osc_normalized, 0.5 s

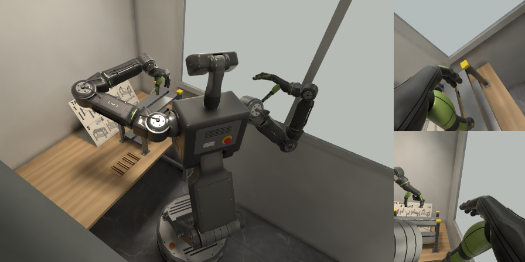R 119 -319 1246, 40 65 -64, 81 6 58, 96, tips 15 -12 123, 21 106 124, 4 106 125, -13 107 122, -28 104 102. L 398 88 1142, 0 0 -100, -63 78 0, 70, tips 15 -4 124, 24 -89 125, 6 -89 125, -10 -40 66, -21 -39 60. Base. Camera -631 392 1863, 64 -34 -69, -39 -92 8

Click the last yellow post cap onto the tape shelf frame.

done
